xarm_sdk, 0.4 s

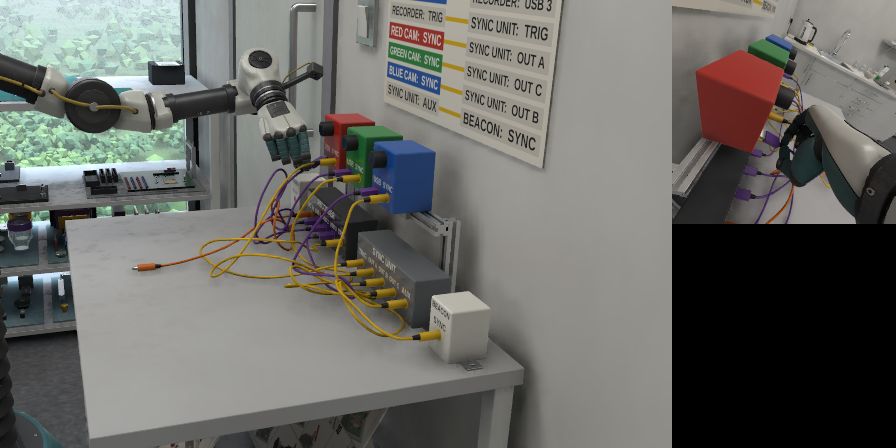R 633 -490 138, 19 -27 -94, -32 -93 20, 0, tips 16 38 107, 19 53 108, 7 45 63, -10 43 56, -22 42 51. Base. Camera -37 -1670 494, 50 81 -31, 85 -52 3
arm.set_servo_cartesian([633.1, -490.3, 138.1, 167.8, -15.0, -15.6])
arm.set_gripper_position(0)
arm.move_thumb(15.8, 38.5, 106.5)
arm.move_index(19.0, 52.6, 108.1)
arm.move_middle(6.7, 44.9, 62.9)
arm.move_ring(-9.7, 42.9, 56.5)
arm.move_little(-22.1, 41.9, 51.1)
base.move(0.0, 0.0, 0.0)

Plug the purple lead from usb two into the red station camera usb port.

arm.set_servo_cartesian([633.3, -487.8, 147.7, 167.8, -15.2, -15.6])
arm.set_gripper_position(2)
arm.move_thumb(18.9, 49.9, 100.2)
arm.move_index(21.4, 42.1, 101.8)
arm.move_middle(6.6, 44.9, 62.9)
arm.move_ring(-10.7, 42.9, 55.5)
arm.move_little(-21.7, 41.5, 51.6)
